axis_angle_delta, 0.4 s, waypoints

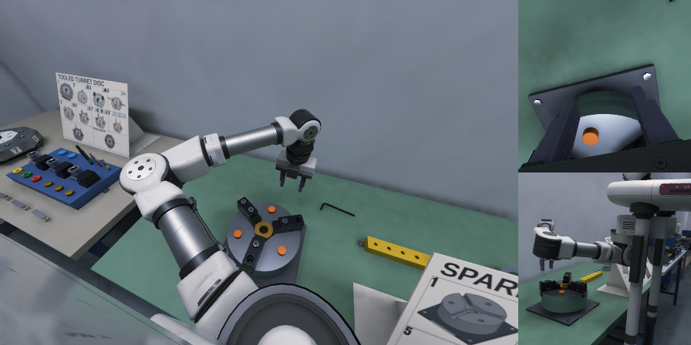R 652 65 174, 0 1 -100, -3 -100 -1, 52. Base. Camera 247 29 614, 67 25 -70, 35 -94 0

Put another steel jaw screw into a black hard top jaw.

position: -0.5 -15.0 -1.9; rotation: -0.12 0.02 0.99 5.1
base: 0.0 0.0 0.0
